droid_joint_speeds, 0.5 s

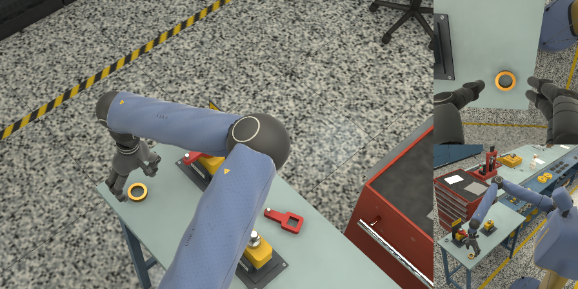R joints 104 6 -116 97 -64 11 25, 713 118 80, -1 -1 -100, -91 42 1, 85, tips 0 -54 177, 15 53 178, -15 53 178. Torso joints 744. Camera 50 -434 1496, 51 23 -83, 40 -91 0

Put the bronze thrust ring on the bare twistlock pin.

[-0.05, -0.01, -0.02, -0.02, 0.02, -0.06, 0.00, 0.44, 0.000, 0.000, 0.000, 0.000, 0.000, 0.000, 0.000, 0.000, 0.000, 0.000]
